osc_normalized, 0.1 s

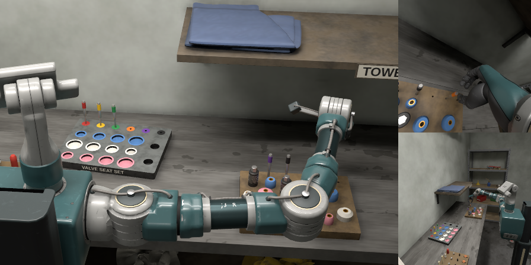R 512 -632 145, 8 -2 -100, 95 -31 8, 21, tips 15 29 125, 24 65 125, 6 65 125, -10 40 66, -21 39 60. Base. Camera -797 -336 1058, 83 3 -56, 5 -100 2

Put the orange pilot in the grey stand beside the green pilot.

[-0.001, 0.000, -0.023, 0.000, 0.000, 0.000, 0.56, 0.000, 0.000, 0.000, 0.000, 0.000, 0.000, 0.000, 0.000, 0.000, 0.000, 0.000, 0.000, 0.000, 0.000, 0.000, 0.000, 0.000, 0.000]
